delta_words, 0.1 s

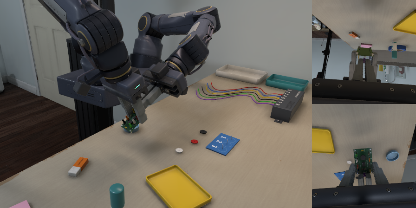R -46 287 572, 27 93 25, -69 0 73, 39. L -35 267 582, -63 49 -60, 68 0 -73, 4. Camera 406, 1 41 91, 100 -1 0

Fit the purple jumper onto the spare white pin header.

R up 1 close 39 L right 1 down 2 away 1 tipaway 0 close 4
